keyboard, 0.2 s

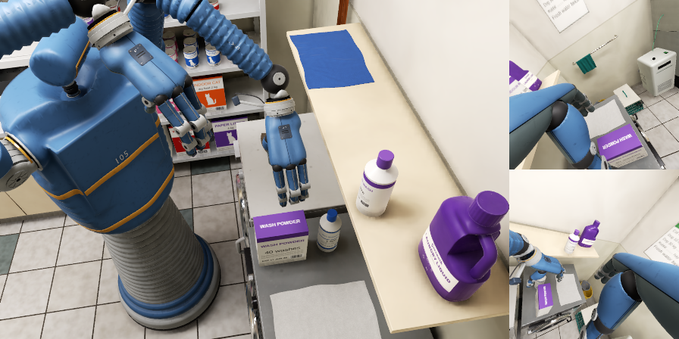R -219 620 667, 0 100 0, 80 0 -60, 154, tips 26 -17 196, 37 167 199, 7 168 200, -22 168 194. L 26 961 746, -1 100 2, -23 -2 97, 137, tips 27 7 198, 37 -156 200, 7 -156 200, -22 -158 194. Camera 2253, -4 77 63, 100 5 0

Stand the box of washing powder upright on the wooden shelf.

L> d2 f44 s11 e3
